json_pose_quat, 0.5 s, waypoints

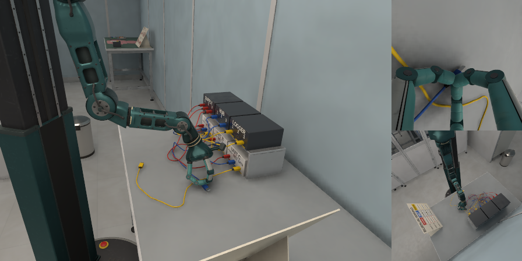R 468 74 15, 38 -47 -80, -33 -87 36, 0, tips 0 -12 134, 1 0 134, -9 5 134. Base. Camera 590 -701 596, -19 88 -42, 97 23 3
{"arm": {"position": [0.468, 0.074, 0.015], "rotation": [0.221, 0.940, -0.120, 0.230], "gripper": 0.000, "thumb": [0.000, -0.012, 0.134], "index": [0.001, 0.000, 0.134], "middle": [-0.009, 0.005, 0.134]}, "base": [0.000, 0.000, 0.000]}

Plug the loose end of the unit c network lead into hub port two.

{"arm": {"position": [0.466, 0.072, 0.015], "rotation": [0.234, 0.940, -0.115, 0.218], "gripper": 0.010, "thumb": [0.000, -0.013, 0.136], "index": [0.012, 0.007, 0.137], "middle": [-0.012, 0.007, 0.136]}}
